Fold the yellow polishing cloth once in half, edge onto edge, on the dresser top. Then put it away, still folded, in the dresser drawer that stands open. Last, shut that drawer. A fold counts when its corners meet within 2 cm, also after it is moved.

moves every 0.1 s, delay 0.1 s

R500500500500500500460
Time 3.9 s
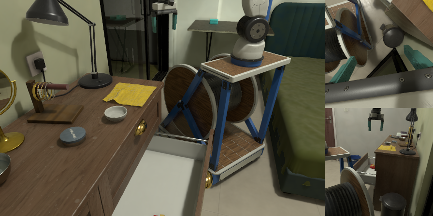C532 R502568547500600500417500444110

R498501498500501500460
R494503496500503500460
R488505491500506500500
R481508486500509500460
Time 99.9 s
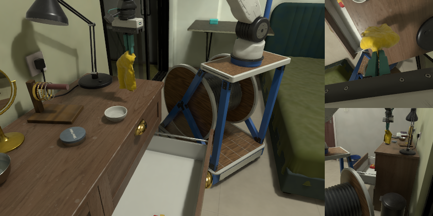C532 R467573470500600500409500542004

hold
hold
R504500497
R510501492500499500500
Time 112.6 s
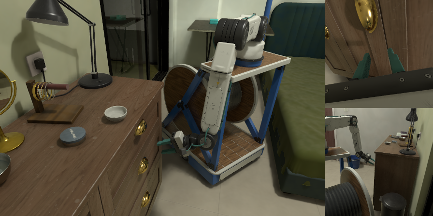C532 R500679449413543524459410511040

R516492495
R509495498
R504497499
hold
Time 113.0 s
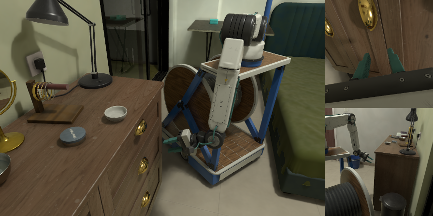C532 R504677448413543524459410511040

hold
hold
hold
hold
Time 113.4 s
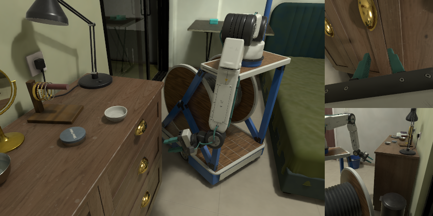C532 R504677448413543524459410511040

hold
hold
hold
hold
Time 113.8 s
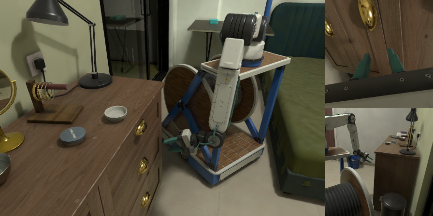C532 R504677448413543524459410511040

done
